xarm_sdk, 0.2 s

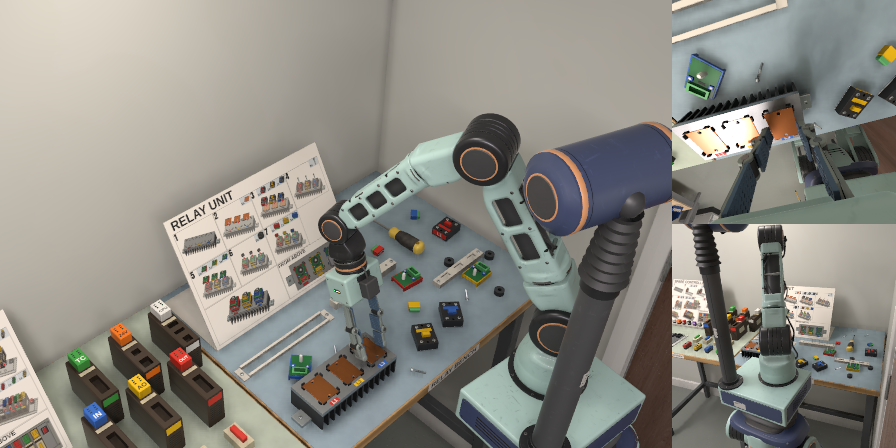R 323 190 83, -34 -4 -94, 11 -99 0, 44. Base. Camera -496 985 1382, 58 -49 -65, -62 -78 4
arm.set_servo_cartesian([322.7, 189.5, 83.2, 179.8, 20.2, 6.2])
arm.set_gripper_position(268)
base.move(0.0, 0.0, 0.0)

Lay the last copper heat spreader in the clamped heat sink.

arm.set_servo_cartesian([322.5, 189.5, 75.1, 179.9, 20.2, 6.2])
arm.set_gripper_position(244)
